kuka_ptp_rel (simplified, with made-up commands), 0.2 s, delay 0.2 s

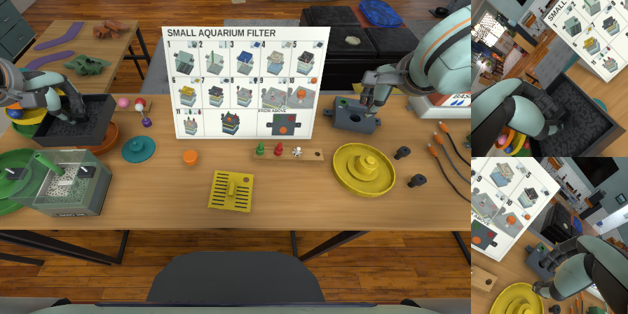R joints 90 90 -79 136 92 -92 115, 430 -266 231, 1 0 -100, 97 -26 1, 24, tips 12 21 104, 20 57 105, 5 58 105. L joints 73 106 -63 139 93 -72 83, 399 310 236, 0 0 -100, -100 -2 0, 7, tips 13 -27 105, 21 -47 105, 7 -47 105. Torso joints 354. Base. Head 0 54. Camera 107 1 543, 54 0 -84, 0 -100 0

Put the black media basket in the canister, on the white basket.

R: PTP_REL {A1 0.00, A2 -0.24, A3 -0.03, A4 -0.26, A5 0.01, A6 -0.03, A7 -0.04}
R: GRIP(24.5)
L: PTP_REL {A1 -2.14, A2 9.02, A3 -4.27, A4 -0.01, A5 1.01, A6 10.28, A7 -12.49}
L: GRIP(0.0)
